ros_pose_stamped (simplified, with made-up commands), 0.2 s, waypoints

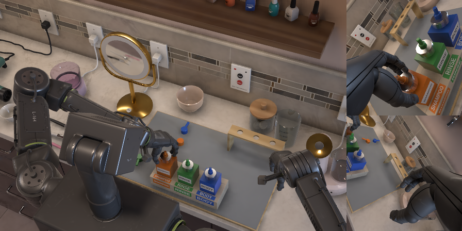R 393 -270 1135, 0 0 -100, 87 50 1, 46, tips 12 10 104, 20 68 105, 5 69 106, -8 34 55, -18 33 50. L 421 84 989, -2 0 -100, -87 49 1, 44, tips 13 -11 105, 20 -68 105, 5 -68 105, -8 -34 55, -18 -33 50. Base. Camera -331 -415 2192, 57 34 -75, 46 -89 -6
right_pose: {position: {x: 0.3925, y: -0.2703, z: 1.1347}, orientation: {x: 0.502, y: 0.865, z: 0.003, w: 0.001}}
right_gripper: {position: 0.0463}
right_thumb: {thumb_x: 0.0122, thumb_y: 0.0098, thumb_z: 0.1045}
right_index: {index_x: 0.0198, index_y: 0.0685, index_z: 0.1052}
right_middle: {middle_x: 0.0053, middle_y: 0.0690, middle_z: 0.1057}
right_ring: {ring_x: -0.0082, ring_y: 0.0336, ring_z: 0.0554}
right_little: {little_x: -0.0179, little_y: 0.0326, little_z: 0.0500}
left_pose: {position: {x: 0.4212, y: 0.0837, z: 0.9892}, orientation: {x: 0.506, y: -0.863, z: -0.003, w: 0.007}}
left_gripper: {position: 0.0445}
left_thumb: {thumb_x: 0.0127, thumb_y: -0.0107, thumb_z: 0.1046}
left_index: {index_x: 0.0197, index_y: -0.0679, index_z: 0.1053}
left_middle: {middle_x: 0.0052, middle_y: -0.0677, middle_z: 0.1054}
left_ring: {ring_x: -0.0084, ring_y: -0.0341, ring_z: 0.0550}
left_little: {little_x: -0.0176, little_y: -0.0333, little_z: 0.0499}
base: {forward: 0.0000, left: 0.0000, turn_left: 0.000}

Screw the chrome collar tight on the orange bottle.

right_pose: {position: {x: 0.3927, y: -0.2708, z: 1.1345}, orientation: {x: 0.501, y: 0.865, z: 0.003, w: 0.000}}
right_gripper: {position: 0.0461}
right_thumb: {thumb_x: 0.0123, thumb_y: 0.0095, thumb_z: 0.1045}
right_index: {index_x: 0.0203, index_y: 0.0686, index_z: 0.1053}
right_middle: {middle_x: 0.0053, middle_y: 0.0693, middle_z: 0.1057}
right_little: {little_x: -0.0177, little_y: 0.0327, little_z: 0.0501}
left_pose: {position: {x: 0.4226, y: 0.0822, z: 0.9900}, orientation: {x: 0.703, y: -0.712, z: 0.000, w: 0.004}}
left_index: {index_x: 0.0202, index_y: -0.0679, index_z: 0.1053}
left_middle: {middle_x: 0.0052, middle_y: -0.0674, middle_z: 0.1054}
left_ring: {ring_x: -0.0084, ring_y: -0.0342, ring_z: 0.0553}
left_little: {little_x: -0.0173, little_y: -0.0333, little_z: 0.0499}
base: {forward: 0.0000, left: -0.0001, turn_left: 0.000}
